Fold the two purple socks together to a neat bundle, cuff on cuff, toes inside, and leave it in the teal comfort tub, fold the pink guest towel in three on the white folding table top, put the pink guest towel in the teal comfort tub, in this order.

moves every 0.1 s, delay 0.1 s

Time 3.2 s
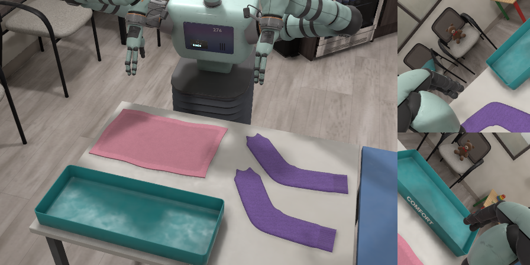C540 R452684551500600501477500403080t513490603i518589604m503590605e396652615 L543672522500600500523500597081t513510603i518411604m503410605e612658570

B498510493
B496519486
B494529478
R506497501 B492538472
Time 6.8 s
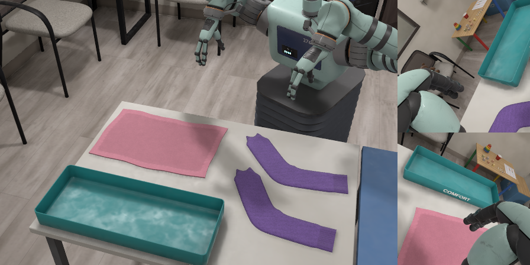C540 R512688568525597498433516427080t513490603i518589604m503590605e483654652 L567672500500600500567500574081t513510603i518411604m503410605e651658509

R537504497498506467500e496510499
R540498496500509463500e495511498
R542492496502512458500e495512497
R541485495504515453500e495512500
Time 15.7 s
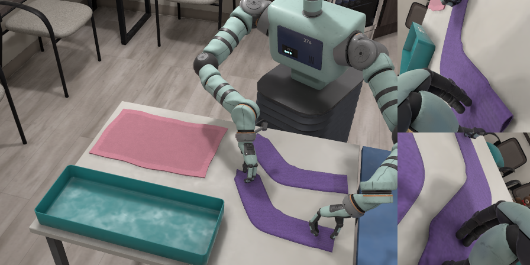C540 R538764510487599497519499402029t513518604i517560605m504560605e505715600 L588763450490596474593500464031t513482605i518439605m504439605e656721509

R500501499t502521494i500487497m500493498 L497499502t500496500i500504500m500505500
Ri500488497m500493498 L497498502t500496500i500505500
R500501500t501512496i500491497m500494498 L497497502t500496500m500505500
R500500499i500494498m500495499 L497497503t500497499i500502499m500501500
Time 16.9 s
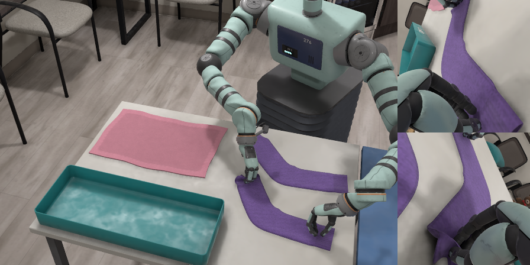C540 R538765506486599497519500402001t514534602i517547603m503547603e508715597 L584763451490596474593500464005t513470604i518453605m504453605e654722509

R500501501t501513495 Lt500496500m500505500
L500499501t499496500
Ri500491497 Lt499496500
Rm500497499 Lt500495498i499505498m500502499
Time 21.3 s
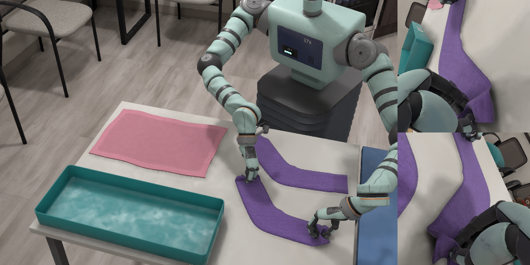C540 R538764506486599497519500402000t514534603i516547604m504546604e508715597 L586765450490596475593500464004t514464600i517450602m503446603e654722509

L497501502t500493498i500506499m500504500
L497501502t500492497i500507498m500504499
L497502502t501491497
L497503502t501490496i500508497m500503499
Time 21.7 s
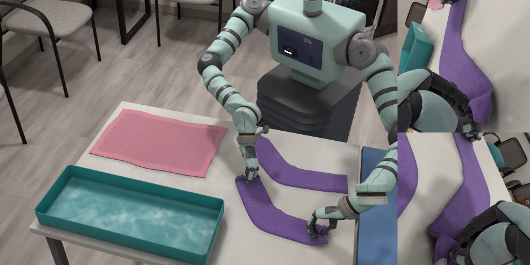C540 R538764506486599497519500402000t514534603i516547604m504546604e509715597 L585765450490596474593500464002t514465601i517451603m503450603e653722509

L497502502i500508498
L497503501m500503500
L497503501t500489496
Li499508497
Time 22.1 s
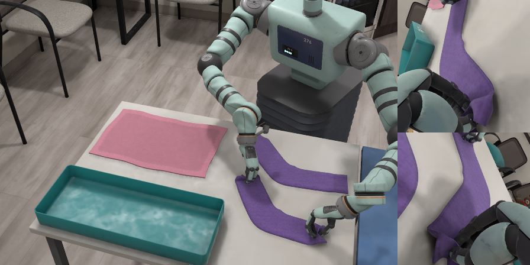C540 R538764506486599497519500402000t514534603i516548604m504546604e509715597 L584765451490596474593501464001t514465602i518452603m503451603e652723509

Lt500487495i499509497m500503499
L500503501
Lt501487495
Lm501503499
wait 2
R499489503 L500490503t501486495i500510497m500504499
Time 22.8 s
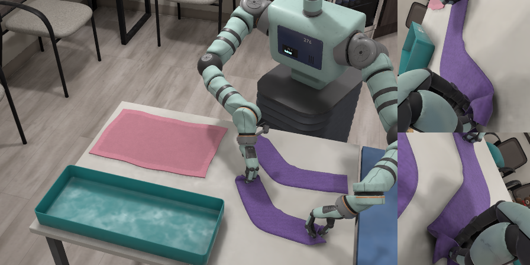C540 R538764506486599497519500402000t514534603i516548604m504546604e509715597 L584765451490596474593501464000t514465602i517452604m504453604e652723509

R499476505500499499500 L501476506501499499500
R500464506500499499500 L502464507i500511496
R501459508 L503458510501499499500t501485494i499512495m500505498
R501458509500499499500 L503457510i499513495
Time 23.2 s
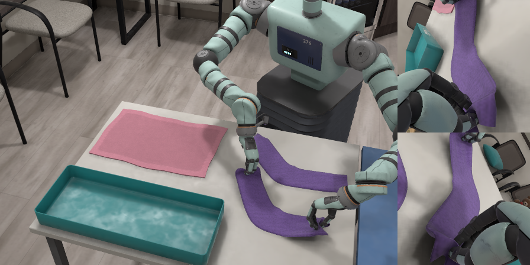C540 R538754508487599497520500402000t514535603i516548605m504545604e505711598 L584754452491596475594500465000t515465603i518451605m504453604e656719508

R500459509 L503459510502499500500
R499464513501498498500 L504463516504498499500
R500470518501497498500 L507469524505497498500
R501481525501496497500 L509480531507496498500t501484493
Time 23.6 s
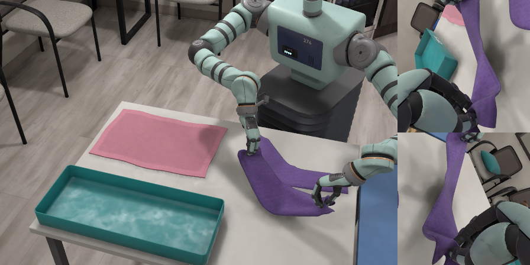C540 R538738512489599497523500403000t514535603i516548605m504545604e501702599 L586737458493597479595500468000t514465603i518452605m503454604e661710506

R501490530501495496500 L511490537508495498500
R500496531502495496500 L512496539508495497500
R500499531502495496500 L512499539509495497500
R501502531502495495500 L512502538509495498500
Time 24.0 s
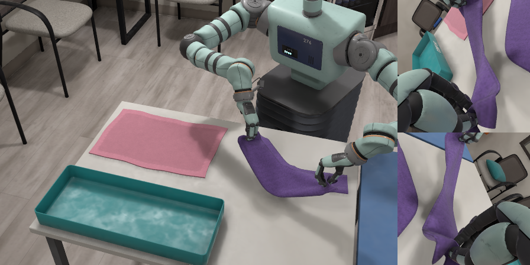C540 R538734525495600498529500404000t514535603i516548605m504545604e493701607 L590734474498599489597499475000t514465603i518452605m503454604e671704510

R503506530502496496500 L513505537508496498500
R506511526502497497500 L514511532506497499500
R509517522501498498500 L514517525504498500500
R511522518 L513522520
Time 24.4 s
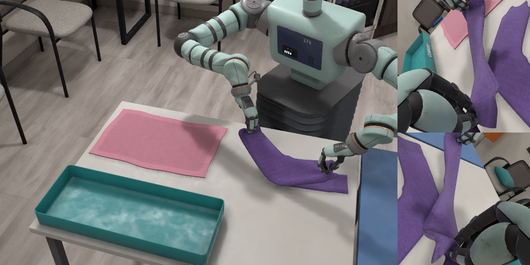C540 R540737536500600500535500406000t514535603i516548605m504545604e488704615 L596737489500600499598500480000t514465603i518452605m503454604e682699515

R512523516 L513524517
R512524516 L513524516
R512524516 L513524516
R512524516 L513524516501500499500
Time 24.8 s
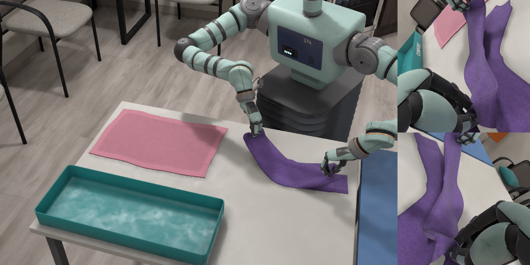C540 R545748543500600500535500406000t514535603i516548605m504545604e487711619 L601748496500600500598500481000t514465603i518452605m503454604e688701520

R513525516 L513523516
R513524515 L512523516
R512522515 L512522514499500500500t501485493
R507514512499500500500t500507497i501494498m500501500 L509514510499500501500t500493496i499507497m500500499
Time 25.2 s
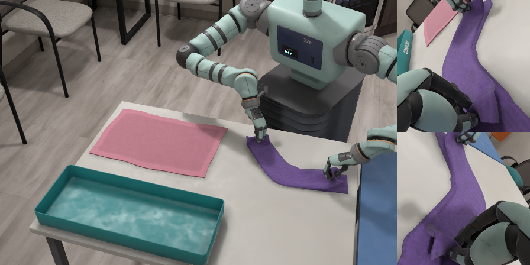C540 R551759550500600500535500406000t514535603i516548605m504545604e489720622 L607760503501600500598499481000t514465603i518452605m503454604e693706526

R502506508498500499500t499492501i501506500m500511501 L506505505500500502500t499508501i499494500m500490501
R499500505498500499500t499482502i501515501m500514501 L504500501501500502500t498519501i500486500m500485501
R498497503497500499500t499480502i500516501m500513501 L503497499501500502500t498521501i500484500m500484501
R498497503497500499500m500510501 L503496499501500503500t499515501m500490500
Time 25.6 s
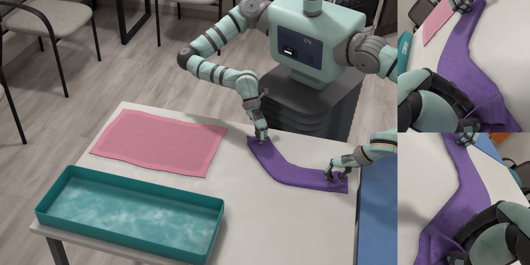C540 R552762552501600498535497406018t513525604i518556605m504556605e489724625 L609762504498600501598502481019t513475604i518444605m503443605e696709530

R498497504497500499500t500493500i500504500m500506500 L503496499500500503500i500495500
R497496504497500499500 L503496499500500503500m500499500
R497496503497500499500 L502496499500500503500
Li500501500
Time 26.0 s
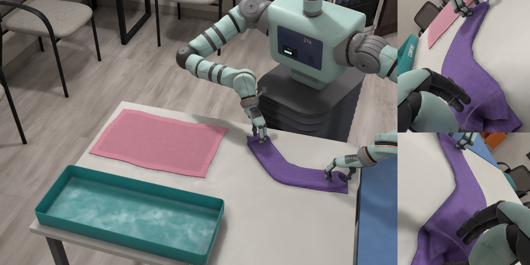C540 R551761553503600493535493407036t513515605i518564606m504563605e488725629 L610761503493600501598507481037t512485605i518436605m503436605e698710532

hold
hold
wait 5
R500500501 L501500501
R501506502 L501505502501501500500
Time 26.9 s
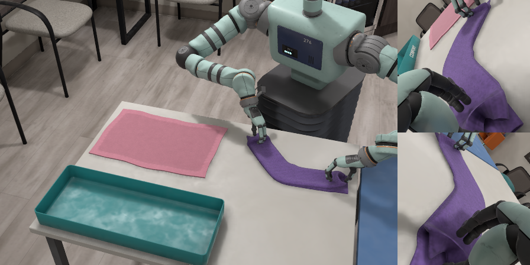C540 R550761553503600492535492407036t513515605i518564606m504564605e488725630 L610761503492600501598508481037t512485605i518437605m503436605e698711532

R502510502 L500509503
R501508501 L500507502500501501500
R500505501 L500500501
L500500501500500500500
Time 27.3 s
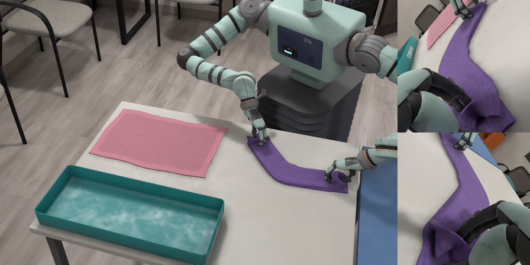C540 R551764553503600492535492407036t512515604i518564606m504564605e489727630 L610764503491600502597509480037t512486604i518437605m503436605e698713533

R500503500t500502500i500498500m500498500 Lt501497500i500502500m500503500
R500503499499500500500t501505500i500496500 L498501500t501494500i500503500m500502500
R500502499498500499500t500503500i500497500m500498500 L497501501500500501500t501486498i500508499m500504499
R501502498498500499500t501502500 L497500502501500502500t502478494i500513497m500507498
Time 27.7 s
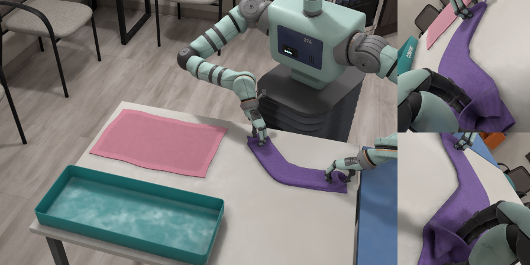C540 R551764553503600492535491407032t512516604i518561606m504562605e489727630 L610764503492600502598508480032t512483604i518439605m503438605e697713532

R501502498t501507499i500495499m500497500 L497500502501500502500t502479494i499513497m500508498
R501502498498500500500t501502500i500496500 L497500501500500502500t502485495i499511497m500507498
R501501498498500499500t500503500i500495500m500495500 L497499501500500502500m500506499
R501501499498500499500t500502501i500496500m500496500 L498499502t501493498i500507499
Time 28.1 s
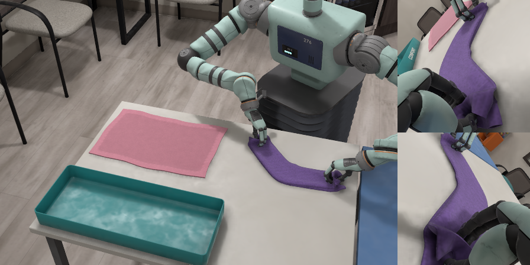C540 R552764552504599490535490407025t513520604i518557605m504559605e489728630 L608765504489599503597511480005t514465600i517449603m503446603e697715532

R501501498t500505501i500495500m500496500 L497499502500500501500t501492497i500508498m500504500
R501501498498500500500t500505501i500495500m500496500 L497500502500500501500t501491497i500509498m500504500
R501502498498500499500t500506500i500495500m500496500 L497500501500500501500t501490496i500509497m501505499
R500502498498500499500i500495500m500496500 L497500501500500502500t501489496i500509497
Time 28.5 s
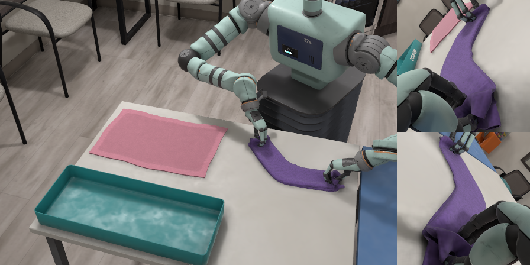C540 R552764551504599488535487407016t512524604i517552605m504554605e490729630 L607765504487599503597513480004t514466601i517450604m503449603e697716533

R500502498498500499500t501504500i500494500m500496500 L497500501t501488496i500510497m500504499
R501501498t500503500i500494500m500496500 L497500502501500501500m500504499
R501501498499500500500t500503500i500494499m500496500 L497501502t501488495i499511496
R500502499499500500500t500503500i500493499m500496500 L498501501500500501500t501487495m500505499
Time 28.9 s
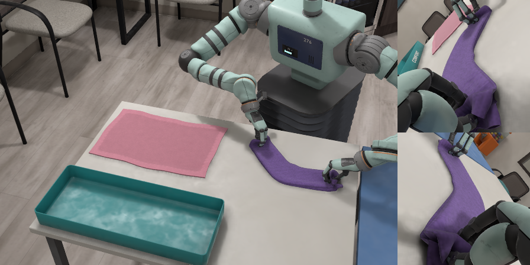C540 R552764550505599486535485407006t513529604i518546606m504549605e490730630 L606765504485599504597515480002t514465602i518451604m503451604e696717533

Rt500504500i500494499m500496500 L500500501i499512496
Ri500494499m500495500
Rt500505500i500496499m500495500 L500501501t501486494m500505498
Rt500501500i500498500m500494500 Li500513495
Rt500503499i499497499m500497499 Lm501505498
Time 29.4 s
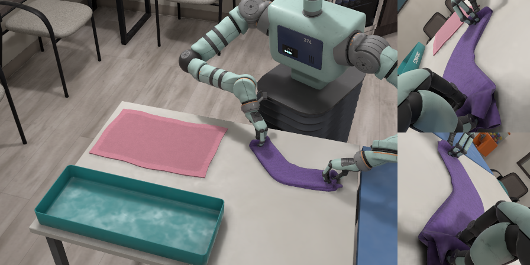C540 R552764549505599486535485408002t513530605i518544606m504546606e490730630 L606764504484599504597516480002t514465602i517451605m503452604e696718533

R500503501t501512496i499490496m500495497 Lt501485494
Rt502520493i498486494m500493496
Rt503526489i498483492m500491495 L500501501m500505498
Li499513495
hold
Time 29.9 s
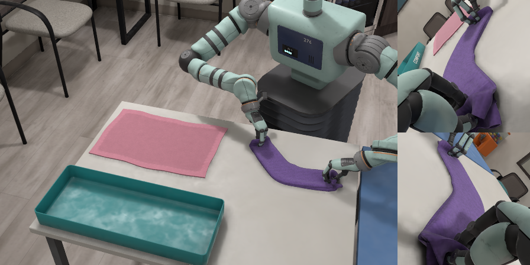C540 R553764549505599486535485408001t513530605i519542605m503544606e490730630 L606764504484599503597516480001t514465602i518451605m504452604e696718533

Lm500506498
Rt503525490
Li499514495
R500493499
R502484496500498500500 Lt501484493
R505475491500496500500 Li499514494
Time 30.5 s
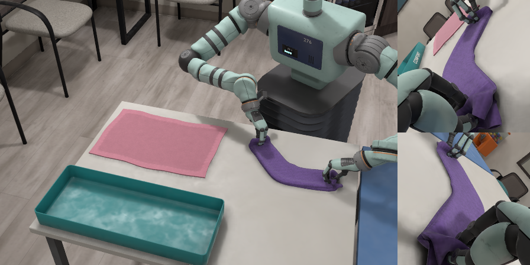C540 R553762549506599486535485408000t512530605i518543606m502544606e490729629 L606764504484599504597516480001t514465603i518451605m503453604e696718533

R508469487500494500500
R511470481499492500500
R514476474499490500500
R516487470500488499500
